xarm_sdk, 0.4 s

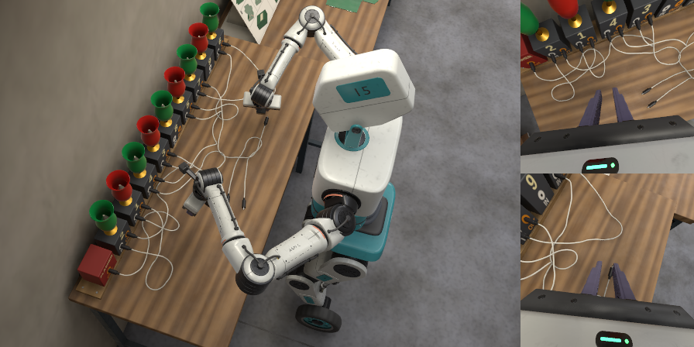R 409 -259 91, 10 -46 -88, -98 -20 -1, 26. L 486 249 178, 27 -6 -96, -24 -97 0, 27. Base. Camera 103 968 1804, 12 -48 -87, -96 -29 3
right.set_servo_cartesian([408.9, -259.2, 90.9, -179.6, -28.0, -78.8])
right.set_gripper_position(173)
left.set_servo_cartesian([485.8, 249.1, 178.3, -179.8, -16.0, -14.1])
left.set_gripper_position(176)
base.move(0.0, 0.0, 0.0)

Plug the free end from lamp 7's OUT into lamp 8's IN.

right.set_servo_cartesian([390.9, -254.4, 67.5, -179.8, -28.2, -88.2])
left.set_servo_cartesian([485.8, 248.9, 178.3, -179.9, -16.0, -14.1])
base.move(0.1, 0.0, 0.0)
